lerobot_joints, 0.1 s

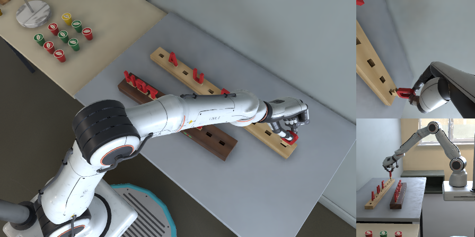R joints 20 28 100 -103 19 52, 721 -339 133, 4 -66 -75, 100 -1 6, 0, tips 22 50 176, 24 77 178, 9 62 91, -14 59 81, -31 59 73. Torso joints 530. Base. Camera 193 -308 1035, 31 30 -90, 66 -75 -2
{"j1.pos": 19.8, "j2.pos": 28.4, "j3.pos": 100.2, "j4.pos": -102.8, "j5.pos": 19.2, "j6.pos": 52.5, "grip.pos": 0, "thumb_x.pos": 21.5, "thumb_y.pos": 49.7, "thumb_z.pos": 175.9, "index_x.pos": 23.6, "index_y.pos": 77.1, "index_z.pos": 178.2, "middle_x.pos": 9.1, "middle_y.pos": 62.4, "middle_z.pos": 90.7, "ring_x.pos": -14.2, "ring_y.pos": 58.9, "ring_z.pos": 80.6, "little_x.pos": -30.8, "little_y.pos": 59.0, "little_z.pos": 72.9, "t1.pos": 530.0, "forward.pos": 0.0, "left.pos": 0.0, "turn_left.pos": 0.0}

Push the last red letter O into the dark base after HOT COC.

{"j1.pos": 19.6, "j2.pos": 28.0, "j3.pos": 100.6, "j4.pos": -102.8, "j5.pos": 19.4, "j6.pos": 52.6, "grip.pos": 0, "thumb_x.pos": 23.3, "thumb_y.pos": 65.7, "thumb_z.pos": 170.6, "index_x.pos": 25.9, "index_y.pos": 61.3, "index_z.pos": 171.9, "middle_x.pos": 9.1, "middle_y.pos": 64.5, "middle_z.pos": 88.7, "ring_x.pos": -13.9, "ring_y.pos": 60.2, "ring_z.pos": 80.4, "little_x.pos": -30.2, "little_y.pos": 58.8, "little_z.pos": 72.9, "t1.pos": 530.0, "forward.pos": 0.1, "left.pos": -0.1, "turn_left.pos": 0.0}
